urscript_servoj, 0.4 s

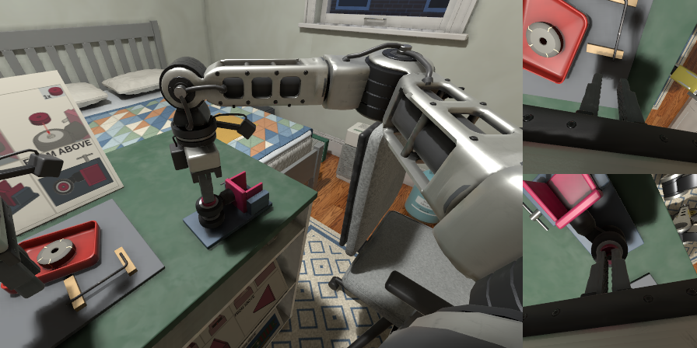R joints 98 37 -94 98 -83 90 -19, 455 -146 910, -1 0 -100, -98 19 1, 7. L joints 107 35 -102 106 -77 85 -10, 417 120 920, 0 0 -100, -98 -20 0, 22. Torso joints 327. Base. Camera 113 -48 1214, 67 -44 -60, -55 -84 0
servoj([1.7185, 0.6509, -1.6417, 1.7072, -1.4452, 1.5763, -0.3295]) # right
rq_move(239) # right
servoj([1.8758, 0.6195, -1.7846, 1.8486, -1.3393, 1.4756, -0.1773]) # left
rq_move(203) # left
set_torso([0.327])
set_base([0.000, 0.000, 0.0000])

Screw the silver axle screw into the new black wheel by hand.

servoj([1.7276, 0.6522, -1.6547, 1.7094, -1.4393, 1.5650, 0.5031]) # right
rq_move(255) # right
servoj([1.8755, 0.6194, -1.7848, 1.8484, -1.3402, 1.4754, -0.1773]) # left
set_base([0.000, 0.000, -0.0001])
